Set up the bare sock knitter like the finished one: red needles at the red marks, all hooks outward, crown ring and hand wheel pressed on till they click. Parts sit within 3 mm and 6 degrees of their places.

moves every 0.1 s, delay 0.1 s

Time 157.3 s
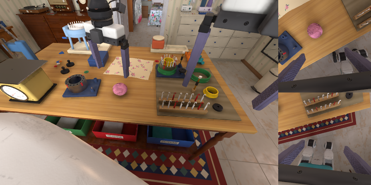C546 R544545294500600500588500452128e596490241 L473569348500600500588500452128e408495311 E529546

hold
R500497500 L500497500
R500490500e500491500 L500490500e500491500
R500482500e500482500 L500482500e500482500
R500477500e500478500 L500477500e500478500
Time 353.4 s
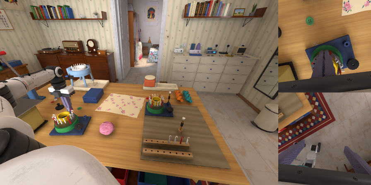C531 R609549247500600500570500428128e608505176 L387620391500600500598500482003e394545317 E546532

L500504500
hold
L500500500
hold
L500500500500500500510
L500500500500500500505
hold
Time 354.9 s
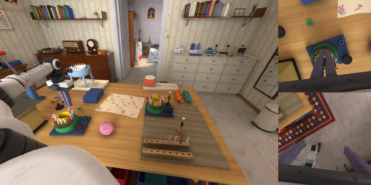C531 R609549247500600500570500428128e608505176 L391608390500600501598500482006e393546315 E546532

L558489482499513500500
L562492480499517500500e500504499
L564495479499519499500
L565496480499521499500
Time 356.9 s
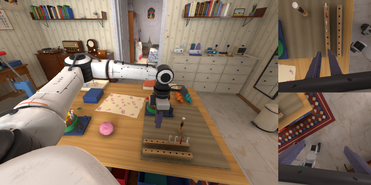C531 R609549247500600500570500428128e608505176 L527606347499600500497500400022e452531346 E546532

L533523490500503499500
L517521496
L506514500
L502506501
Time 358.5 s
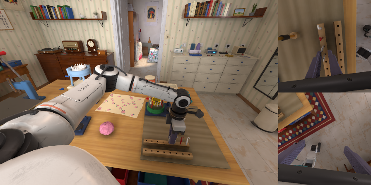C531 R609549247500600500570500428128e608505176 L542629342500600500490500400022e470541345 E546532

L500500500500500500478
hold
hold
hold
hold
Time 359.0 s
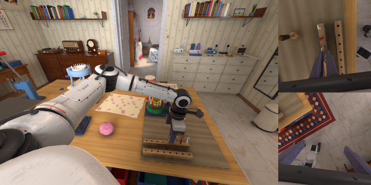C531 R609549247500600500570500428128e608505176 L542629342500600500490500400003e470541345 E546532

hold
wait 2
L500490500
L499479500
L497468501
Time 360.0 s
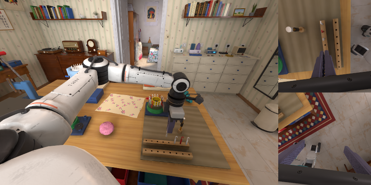C531 R609549247500600500570500428128e608505176 L536610344501600500494500400003e463534346 E546532

L446476517499482501500e447493497
L441481518499479501500e445499493
L440485519500478501500e445502489
L439489518500477501500
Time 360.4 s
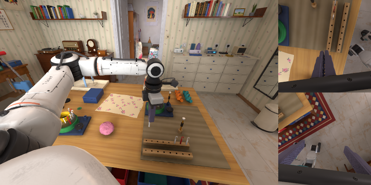C531 R609549247500600500570500428128e608505176 L512600351501600500521500402003e440531344 E546532

L439490519500477501500
L439492520500477501500
L439494519499477501500
L438495519499477501500
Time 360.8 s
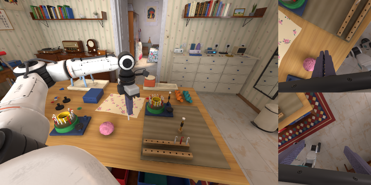C531 R609549247500600500570500428128e608505176 L485596360501600500554500416003e417535336 E546532

L438495520500477501500
L438496520501477501500
L439497519500477501500e477514476
L439498519500477501500e481514479
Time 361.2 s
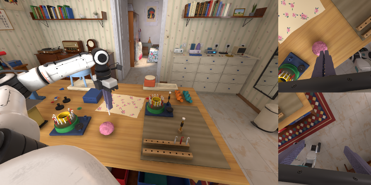C531 R609549247500600500570500428128e608505176 L458594368501600500580499439003e401541325 E546532

L439499520500477501500e485512482
L438499520500477501500e488509484
L438499519501477501500e490507486
L439500519501477501500e494503492
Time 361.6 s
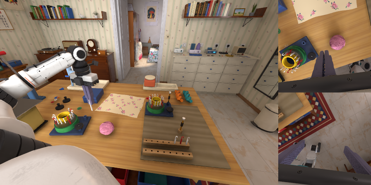C531 R609549248500600500570500428128e608505176 L431593376501600499596499471003e393547316 E546532

L438500520500477501500e497502495
L438502521500478501500e501499502
L439504521501479502500
L441510520501483502500
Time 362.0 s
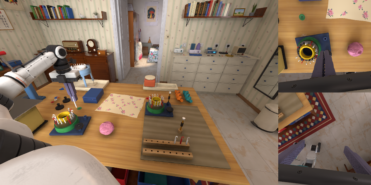C531 R609549247500600500570500428128e608505176 L404594384502600499600498505003e392548314 E546532

L446517518501488502500
L460526515501493502500
L476532510
L489528506
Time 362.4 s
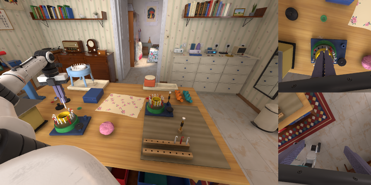C531 R609549247500600500570500428128e608505176 L383603390501600499598499522003e394545317 E546532

L497521503
L500511501501500500500
hold
hold
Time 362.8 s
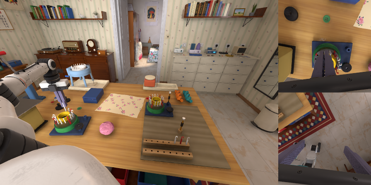C531 R609549247500600500570500428128e608505176 L381610391500600500598500521003e394545317 E546532

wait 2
L501501501
L501502501
L500504500
L500505500
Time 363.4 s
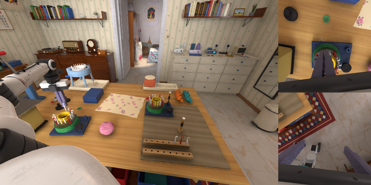C531 R609549247500600500570500428128e608505176 L382611391500600500598500521003e394545318 E546532

L500506500
L500506500
L500506500
L500505500
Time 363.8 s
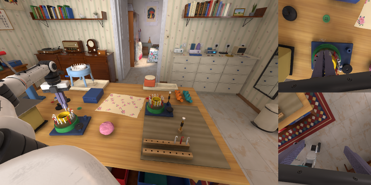C531 R609549247500600500570500428128e608505176 L382613391500600500598500521003e394546317 E546532

L500505500
L500506500
L500506500
L500505500
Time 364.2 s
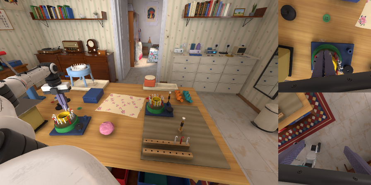C531 R609549247500600500570500428128e608505176 L382616391500600500598500521003e394546317 E546532

L500505500
L500505500
L500506500
L500506500
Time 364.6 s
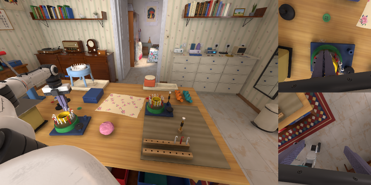C531 R609549247500600500570500428128e608505176 L382618391500600500598500521003e395546318 E546532

L500505500
L500505500
L500506500e501504502
L500504500
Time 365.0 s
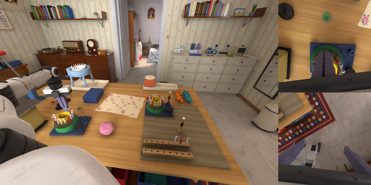C531 R609549247500600500570500428128e608505176 L382621391500600500598500521003e395546318 E546532

hold
L500500500
hold
hold
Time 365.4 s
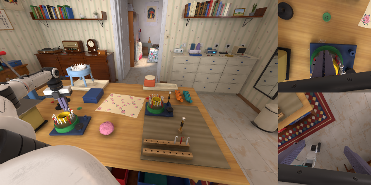C531 R609549247500600500570500428128e608505176 L382622391500600500598500521003e395547318 E546532

hold
L500500500500500500510
L500500500500500500505
L500497500
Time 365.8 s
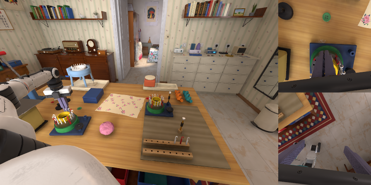C531 R609549247500600500570500428128e608505176 L382622391500600500598500521003e395547318 E546532

L500490500
L501482500
L500475500
L505473498
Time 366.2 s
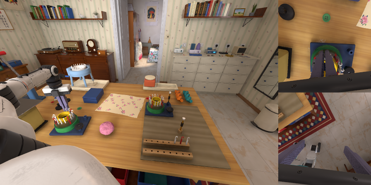C531 R609549247500600500570500428128e608505176 L382617391500600500598500521006e394547317 E546532

L516476495500501500500
L530480491500503500516
L546485487499507500500
L556489483499513500500
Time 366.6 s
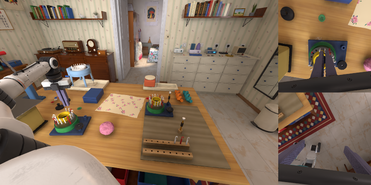C531 R609549247500600500570500428128e608505176 L389607389500600501598500519006e392547314 E546532

L561492481500519500500e496506493
L563494481499522499500e500504499
L564496481499523499500e504500506
L565498481499524499500e506497509
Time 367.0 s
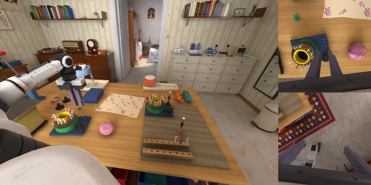C531 R609549247500600500570500428128e608505176 L414603382499600501600501494022e391549312 E546532

L565498481499525499500e510494515
L565499481499525499500
L565500480499524499500
L564500480499524499500
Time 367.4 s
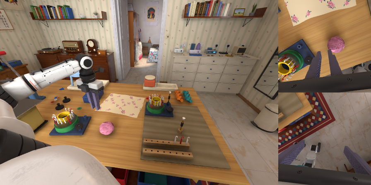C531 R609549247500600500570500428128e608505176 L442601374499600501591501458022e394546317 E546532

L564500481499524499500
L565500481499524499500
L564501481499524499500
L564501481500524499500e541482527
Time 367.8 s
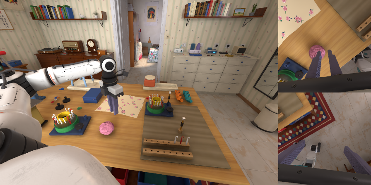C531 R609549247500600500570500428128e608505176 L470601365499600500570501429022e405540329 E546532

L564502481500524499500
L563502482500524499500
L563504481499524499500
L563505482499524499500
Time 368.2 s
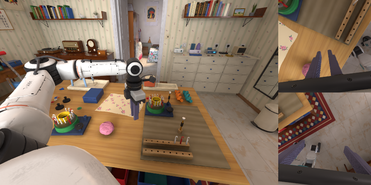C531 R609549247500600500570500428128e608505176 L498602357499600500540501408022e426533340 E546532

L563506482500524499500e557491511
L562509482500522499500e559493506
L562512482500518499500
L558516483500514499500
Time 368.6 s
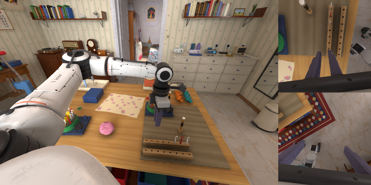C531 R609549247500600500570500428128e608505176 L526605348499600500505500400022e452529346 E546532

L550520486500509499500
L536522490
L520521495501501499500
L508515499
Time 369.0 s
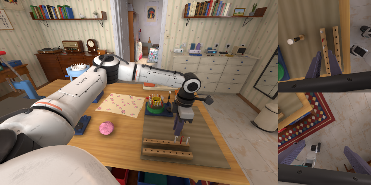C531 R609549247500600500570500428128e607505176 L547613342499600499490499401022e474533344 E546532

L502507500
hold
L500500501
hold
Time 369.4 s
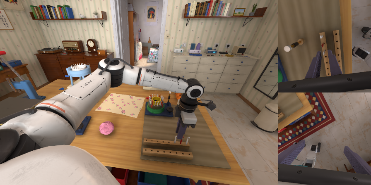C531 R609549247500600500570500428128e608505176 L550617341500600500490500401022e476535343 E546532

L500505501
L500516500e501505500
L500524500e502509500
L500525500e504509499
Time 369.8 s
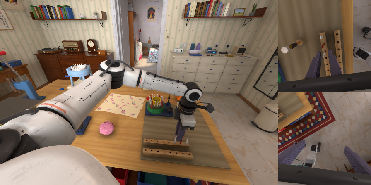C531 R609549247500600500570500428128e608506176 L550622341500600500490500401022e477537343 E546532

L500520499
hold
hold
L500500500500500500478
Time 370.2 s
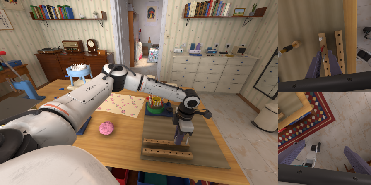C531 R609549247500600500570500428128e608505176 L550628341500600500490500401022e478540343 E546532

hold
hold
hold
hold
hold
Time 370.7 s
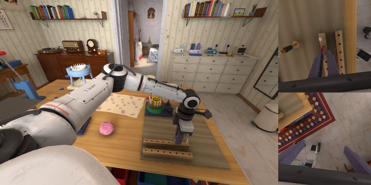C531 R609549247500600500570500428128e608505176 L550628341500600500490500401003e478540343 E546532

hold
hold
L500490501
L499479501
L497469501500499500500
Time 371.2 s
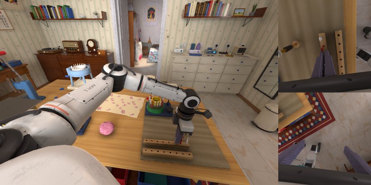C531 R609549247500600500570500428128e608505176 L550627341500600500490500401003e478539343 E546532

L492463501
L480463505500497500500
L467466509500493500500e465482505
L454471513499487500500e454484504
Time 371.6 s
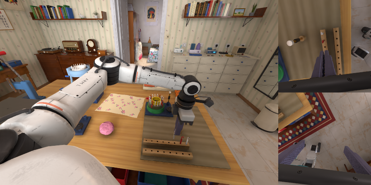C531 R609549247500600500570500428128e608505176 L545612343500600501492501400003e471532344 E546532

L446476515499482501500
L442482516499478501500
L440486517500475501500
L439488517500474501500
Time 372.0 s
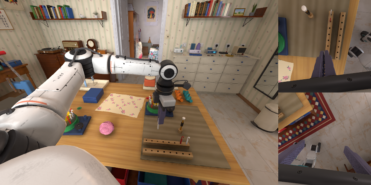C531 R609549247500600500570500428128e608505176 L523600349501600500518500402003e448528345 E546532

L439490517500474501500
L439492517499473501500
L439493518499473501500
L439495518500474501500
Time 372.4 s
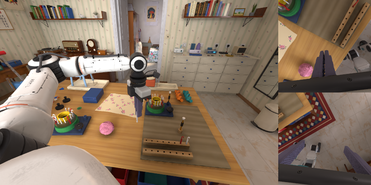C531 R609549247500600500570500428128e608505176 L496596356501600500555499416003e423532339 E546532

L438496518500474501500
L438496517500474501500
L438496518500474501500
L438497518500474501500
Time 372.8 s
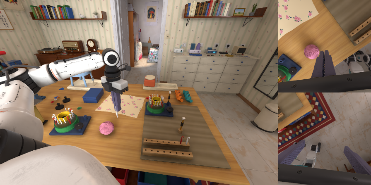C531 R609549247500600500570500428128e608505176 L470594363501600500583499444003e404540328 E546532

L438498518500474501500e479515476
L439499517500474501500e484515480
L439500517500474501500e487513482
L439500518500474502500e490505486
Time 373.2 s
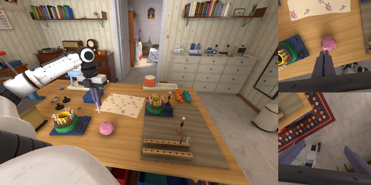C531 R609549247500600500570500428128e608505176 L446593370501600500597499476003e394547317 E546532

L439499518500475501500e490494487
L438500518501475501500e492494489
L438500519501474501500e497498496
L438502519501475502500
